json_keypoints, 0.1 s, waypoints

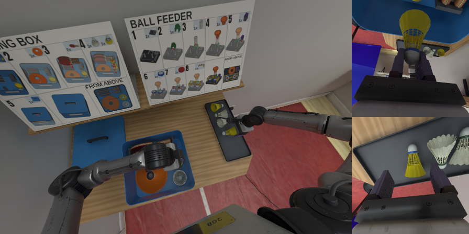R 317 -440 916, 2 23 -97, 98 -20 -3, 75. L 271 -53 1069, -6 -42 -91, 99 -13 0, 25. Base. Head -21 67. Camera 215 -21 1654, 37 -14 -92, -35 -94 0
{"right": {"points": [315.1, -466.8, 1032.4, 270.8, -429.9, 916.8, 364.2, -449.2, 914.3]}, "left": {"points": [277.8, -2.5, 1177.7, 293.6, -55.9, 1069.0, 248.7, -50.0, 1069.0]}, "base": [0.0, 0.0, 0.000], "head": [-0.359, 1.162]}

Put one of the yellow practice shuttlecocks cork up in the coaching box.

{"right": {"points": [309.9, -492.7, 1008.2, 268.8, -459.8, 890.4, 361.6, -481.8, 890.4]}, "left": {"points": [277.5, -2.6, 1177.2, 291.8, -56.0, 1068.6, 250.0, -50.6, 1068.6]}, "base": [0.7, -0.5, 0.000], "head": [-0.364, 1.161]}
